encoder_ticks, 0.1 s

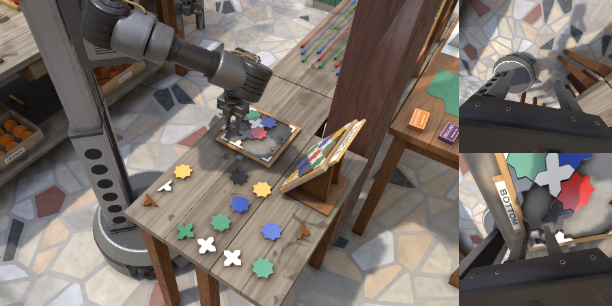R joints 65 15 -108 93 -66 -25 -57, 405 -111 854, -1 0 -100, 70 -72 0, 33. L joints 79 64 -111 131 -69 -23 46, 319 379 983, 0 0 -100, 95 -30 0, 80. Torso joints 913. Base. Camera 192 -1136 1879, 13 65 -75, 98 -19 0
2785,2216,815,3106,1293,1762,1397,33,2950,2781,782,3541,1267,1784,2567,80,913,0,0,2048

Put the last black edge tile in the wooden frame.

2779,2193,815,3061,1306,1770,1374,21,2950,2781,782,3542,1267,1784,2568,80,914,0,0,2048
